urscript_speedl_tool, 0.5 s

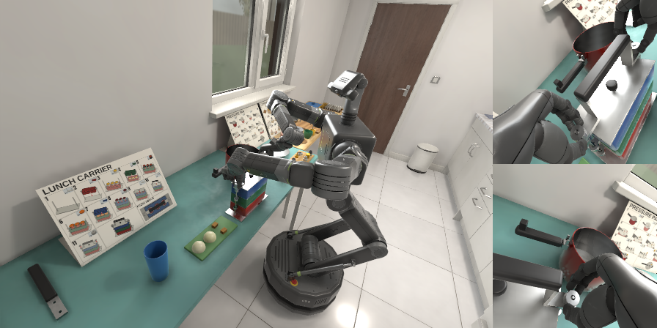R 134 570 964, -16 98 -8, -62 -4 78, 18, tips 14 30 124, 24 62 124, 6 64 125, -10 41 57, -22 40 52. L 10 573 784, 15 98 10, 41 3 -91, 19, tips 16 -29 124, 24 -63 125, 6 -63 125, -9 -41 57, -21 -41 52. Base. Camera 764, 4 51 86, 100 -9 0

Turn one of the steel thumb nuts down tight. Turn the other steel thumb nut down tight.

speedl(in_tool([0.000, 0.000, 0.002, -0.07, -0.02, 0.41]), a=5) # right
rq_move(249) # right
set_thumb([0.002, 0.019, -0.006]) # right
set_index([-0.001, -0.009, -0.003]) # right
set_middle([0.000, -0.012, -0.005]) # right
set_ring([0.000, 0.004, -0.001]) # right
set_little([-0.001, 0.002, -0.002]) # right
speedl(in_tool([0.000, 0.000, -0.001, -0.07, 0.02, 0.41]), a=5) # left
rq_move(248) # left
set_thumb([0.002, -0.020, -0.006]) # left
set_index([-0.002, 0.009, -0.001]) # left
set_middle([-0.002, 0.007, -0.003]) # left
set_ring([-0.001, -0.003, 0.000]) # left
set_little([-0.001, -0.001, 0.000]) # left
set_base([0.000, 0.000, 0.000])
